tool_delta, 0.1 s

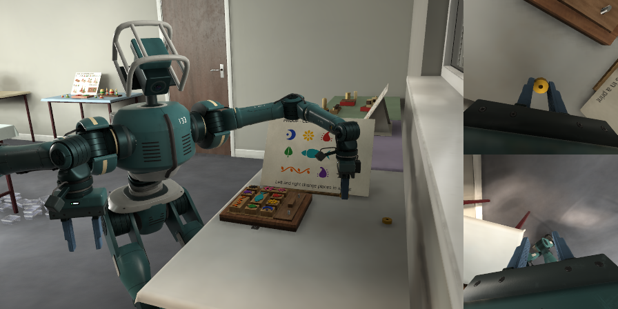R -339 412 745, -1 100 0, -99 -1 -12, 46. L 349 496 1162, -1 100 -1, 19 1 98, 27. Base. Camera 580, -1 29 96, 100 4 0

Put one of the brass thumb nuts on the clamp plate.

R500500500 L553482489499500459490 B500500500
